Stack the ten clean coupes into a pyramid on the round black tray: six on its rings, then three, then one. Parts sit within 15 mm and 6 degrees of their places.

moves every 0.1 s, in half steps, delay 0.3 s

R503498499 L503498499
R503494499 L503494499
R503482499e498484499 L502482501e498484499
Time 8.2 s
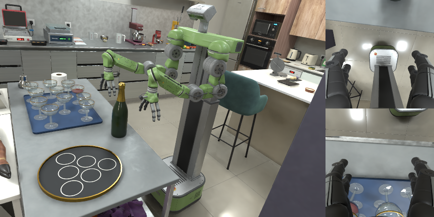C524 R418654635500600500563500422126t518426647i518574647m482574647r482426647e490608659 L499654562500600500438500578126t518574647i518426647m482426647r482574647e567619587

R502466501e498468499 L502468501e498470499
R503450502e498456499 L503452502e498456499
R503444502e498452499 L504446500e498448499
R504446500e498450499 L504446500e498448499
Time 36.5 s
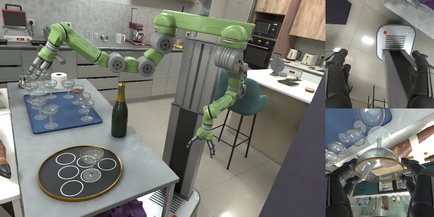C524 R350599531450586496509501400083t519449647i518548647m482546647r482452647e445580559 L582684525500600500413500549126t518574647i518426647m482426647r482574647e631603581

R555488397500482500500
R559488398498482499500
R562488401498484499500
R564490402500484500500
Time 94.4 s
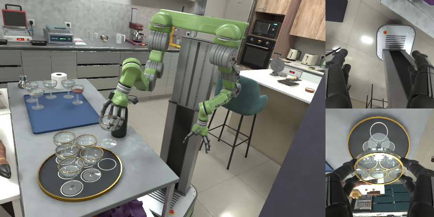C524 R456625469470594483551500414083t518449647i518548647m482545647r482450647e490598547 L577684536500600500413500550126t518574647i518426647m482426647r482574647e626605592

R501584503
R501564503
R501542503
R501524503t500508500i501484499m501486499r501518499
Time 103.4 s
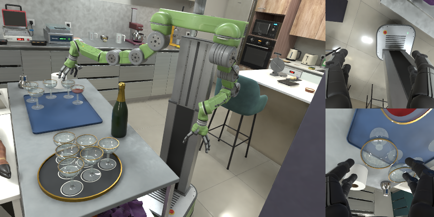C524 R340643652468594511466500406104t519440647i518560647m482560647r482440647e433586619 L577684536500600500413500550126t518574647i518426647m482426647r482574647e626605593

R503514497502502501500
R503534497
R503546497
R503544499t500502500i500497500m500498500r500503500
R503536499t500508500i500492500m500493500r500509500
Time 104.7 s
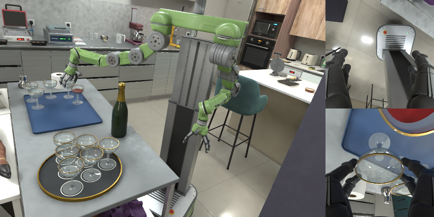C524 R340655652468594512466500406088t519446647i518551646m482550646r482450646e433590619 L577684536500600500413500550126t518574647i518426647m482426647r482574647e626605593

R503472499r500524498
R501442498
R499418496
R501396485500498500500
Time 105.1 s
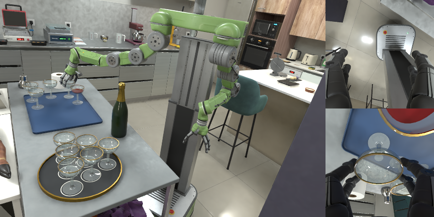C524 R340654652468594512466500406084t519448647i518548647m482546647r482451646e433590619 L577684536500600500413500550126t518574647i518426647m482426647r482574647e626605593

R500386477
R497382461500496500500
R494388447500494500500
R494400430501492498500
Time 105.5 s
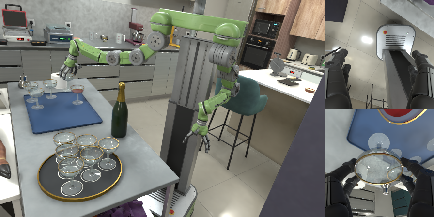C524 R340637651467594512466500406084t519448647i518548647m482546647r482451646e433587618 L577684536500600500413500550126t518574647i518426647m482426647r482574647e626605593

R492410416501490498500
R493426404500490500500
R496440394498490499500
R499456387498488499500
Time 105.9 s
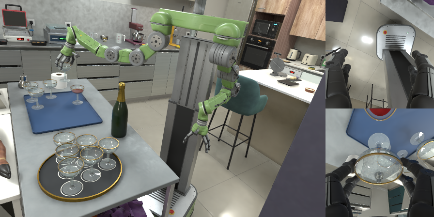C524 R338616639467594511470500405084t519448647i518548647m482546647r482451646e431581614 L577684536500600500413500550126t518574647i518426647m482426647r482574647e626605593

R500464385500486500500e498482448 Le503502499
R503478382500486500500
R505484381500486500500
R508490379500486500500
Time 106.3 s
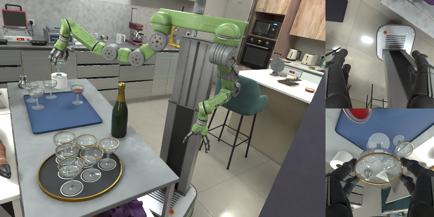C524 R337605617466594508478500402084t519448647i518548647m482546647r482451646e429576605 L577684536500600500413500550126t518574647i518426647m482426647r482574647e626605593

R512492381500486500500
R515494382498486499500
R520494382498486499500
R524494383500486500500
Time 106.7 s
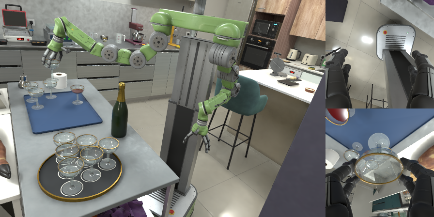C524 R338603593466594505488501401084t519448647i518548647m482546647r482451646e430575594 L577684536500600500413500550126t518574647i518426647m482426647r482574647e626605593

R526492384500486500500
R529492385498486499500
R533492386498486499500
R537494388500486500500
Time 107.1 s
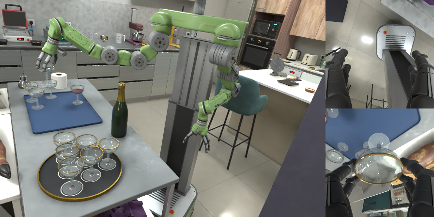C524 R341602569466594502497501400084t519448647i518548647m482546647r482451646e431576583 L577684536500600500413500550126t518574647i518426647m482426647r482574647e626605592

R541494389500486500500
R545492389500486500500
R549492390497484501500
R553492391497484501500
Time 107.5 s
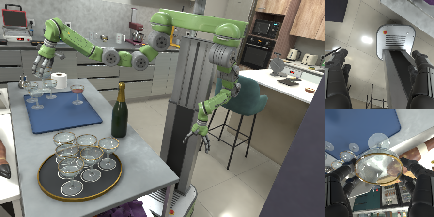C524 R347602545466594498507501400084t519448647i518548647m482546647r482451646e434575572 L577684536500600500413500550126t518574647i518426647m482426647r482574647e626605592

R556494395498486499500
R557490395500486500500e526486452 Le500502500
R561492397500486500500e528486453
R567492399500484500500e530490453
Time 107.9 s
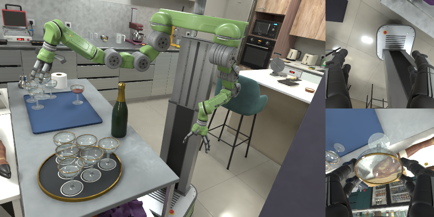C524 R357601522466594494518500402084t519448647i518548647m482546647r482451646e438575561 L577684536500600500413500550126t518574647i518426647m482426647r482574647e626605592

R570494402498484499500e529494455
R571494405498486499500
R572494407500486500500
R576492409500486500500
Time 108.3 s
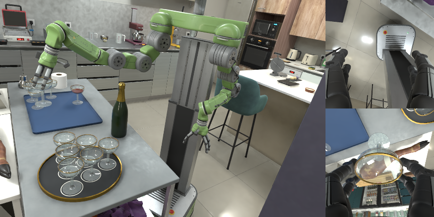C524 R369600501467594491528501404084t519448647i518548647m482546647r482451646e444573551 L577684536500600500413500550126t518574647i518426647m482426647r482574647e627605592

R580494410500486500500
R581496413498486499500
R582498415498486499500
R586500416498486499500
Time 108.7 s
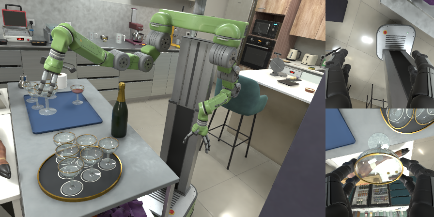C524 R384599481468594488537501407084t519448647i518548647m482546647r482451646e450571542 L577684536500600500413500550126t518574647i518426647m482426647r482574647e627605592

R589502420499486502500
R590506422500486500500
R591510425498488499500
R593518427498488499500
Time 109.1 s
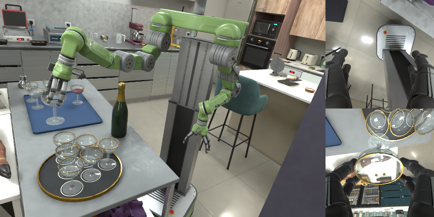C524 R401600463470594485546500411084t519448647i518548647m482546647r482451646e458570533 L577684536500600500413500550126t518574647i518426647m482426647r482574647e627605592

R589526432498488499500
R576536445500490500500
R558546459500492500500
R534544478
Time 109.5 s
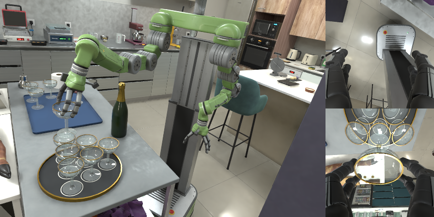C524 R419603447471594482553500415084t519448647i518548647m482546647r482451646e467569526 L577684536500600500413500550126t518574647i518426647m482426647r482574647e627605592

R513530494
R501516503
hold
hold
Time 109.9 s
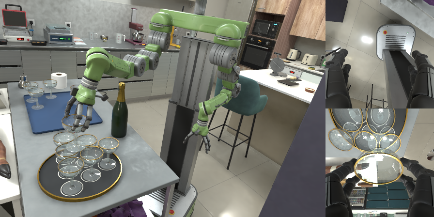C524 R429612439472594481557501418084t519448647i518548647m482546647r482451646e473570522 L577684535500600500413500550126t518574647i518426647m482426647r482574647e627605592

R501496504
R502498505
R502512507
R501526509498498499500
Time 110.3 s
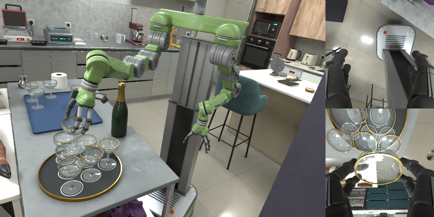C524 R429614439472594481557500418084t519448647i518548647m482546647r482451646e473572522 L577684536500600500413500550126t518574647i518426647m482426647r482574647e627605592

R502536507
R501534504
R501528503
R501518503t500508500i500484499m500486499r500518499
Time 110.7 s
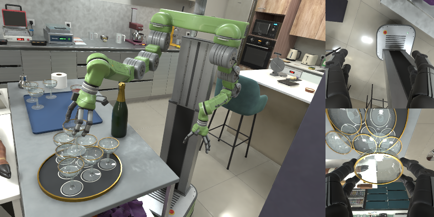C524 R430617440472594480558500418084t519448647i518548647m482546647r482451646e473574523 L577684535500600500413500550126t518574647i518426647m482426647r482574647e627605592

R503510503t500503500i500495500m500495500r500506500
R501504503t500499500i500501500m500501500r500499500
Rt500499500i500501500m500501500r500499500
Rt500498500i500502500m500502500r500499500
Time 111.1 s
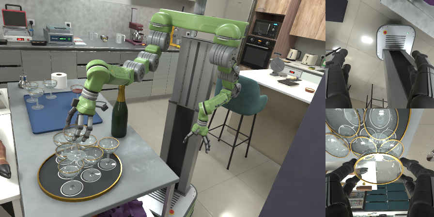C524 R430623440472594480558500418084t519448647i518548647m482546647r482451646e473578524 L577684535500600500413500550126t518574647i518426647m482426647r482574647e627605592

Rt500498500i500502500m500502500r500498500
R499500502t500495500i500506500m500507500r500495500
R501488503t500493500i500510500m500512500r500491500
R501472503t500495500m500510500
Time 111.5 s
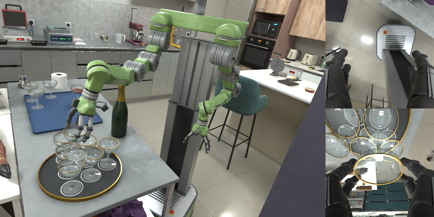C524 R430623440472594480558500418089t519446647i518550647m482549647r482449646e473578524 L577684536500600500413500550126t518574647i518426647m482426647r482574647e627605592

R501448504
R498426506
R484408513500502500500e489444494 Le497502501
R468402524502504501500t500501499
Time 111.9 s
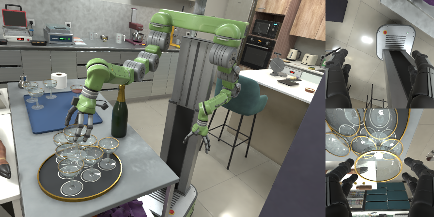C524 R430620440472594480558500419104t519439647i518559647m482559647r482441646e473577524 L577684535500600500413500550126t518574647i518426647m482426647r482574647e627605592

R444414541502506501500
R425432553500508500500
R415458565500510500500
R411472570500512500500
